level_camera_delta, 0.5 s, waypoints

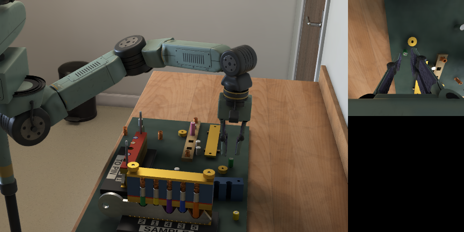R 164 668 1180, -1 100 0, -99 -1 15, 23. Base. Camera 744, 1 44 90, 100 -2 0

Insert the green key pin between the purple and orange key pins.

R503529502500500499500 B500500500
